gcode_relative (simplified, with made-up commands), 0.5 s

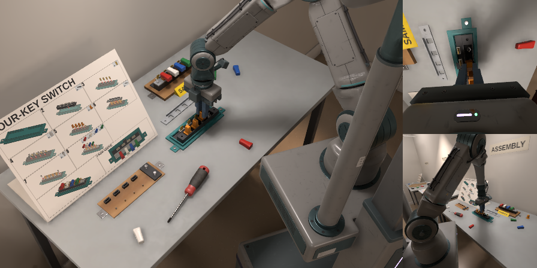R 402 313 65, 0 0 -100, -87 -50 0, 13. Base. Camera -538 646 1076, 63 -22 -75, -33 -95 1

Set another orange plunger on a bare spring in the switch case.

G91 G1 X-0.3 Y-0.7 Z-10.0 A0.0 B0.0 C0.0 S6.8
